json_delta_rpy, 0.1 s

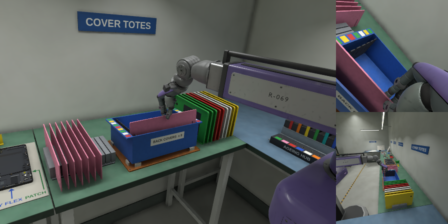R 648 96 180, -7 -11 -99, 99 8 -8, 0, tips 15 41 121, 24 56 121, 6 54 123, -8 29 64, -17 31 56. Base. Camera -21 591 539, 74 -55 -38, -57 -82 9

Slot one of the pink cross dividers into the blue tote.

{"arm": {"position": {"x": -0.6, "y": 0.3, "z": -1.3}}}
